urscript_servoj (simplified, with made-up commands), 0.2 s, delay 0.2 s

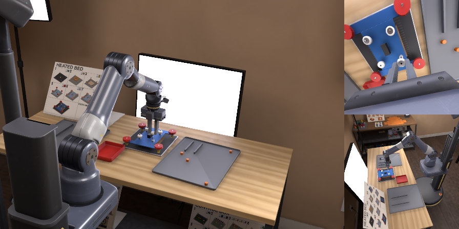R joints 4 53 65 0 62 0, 616 -38 92, 0 0 -100, -7 -100 0, 22. Torso joints 499. Base. Camera -966 -744 976, 85 33 -42, 37 -93 3
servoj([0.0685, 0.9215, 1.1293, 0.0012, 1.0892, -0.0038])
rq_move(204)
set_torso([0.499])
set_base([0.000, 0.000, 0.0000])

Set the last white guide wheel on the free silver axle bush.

servoj([0.0680, 0.9292, 1.1345, -0.0013, 1.0746, -0.0005])
rq_move(255)
